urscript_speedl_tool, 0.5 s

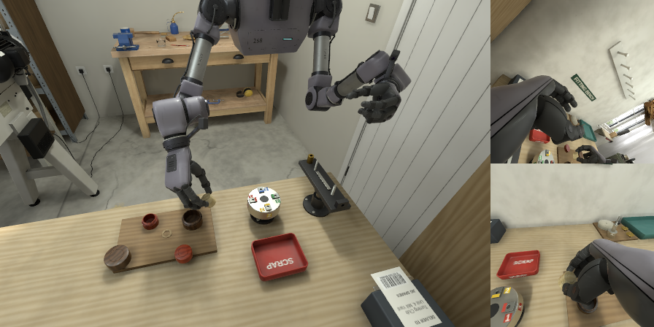R -94 464 412, 51 86 -1, -24 12 -96, 21, tips 16 31 123, 22 68 126, 5 66 125, -12 43 56, -28 40 51. L 273 249 524, -96 -1 -28, -28 -6 96, 37, tips 15 -21 125, 23 -73 126, 5 -73 125, -11 -40 66, -27 -38 59. Base. Camera 600, 1 65 76, 100 -2 0

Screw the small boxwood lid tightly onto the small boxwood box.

speedl(in_tool([-0.238, 0.064, -0.079, -0.18, -0.76, -0.06]), a=5) # right
rq_move(239) # right
set_thumb([0.000, 0.000, 0.000]) # right
set_index([0.000, 0.000, 0.000]) # right
set_middle([0.000, 0.000, 0.000]) # right
set_ring([0.000, 0.000, 0.000]) # right
set_little([0.000, 0.000, 0.000]) # right
speedl(in_tool([0.001, -0.003, 0.000, -0.01, 0.01, -1.45]), a=5) # left
rq_move(157) # left
set_thumb([0.000, 0.000, 0.000]) # left
set_index([0.000, 0.000, 0.000]) # left
set_middle([0.000, 0.000, 0.000]) # left
set_ring([0.000, 0.000, 0.000]) # left
set_little([0.000, 0.000, 0.000]) # left
set_base([0.000, 0.000, 0.000])
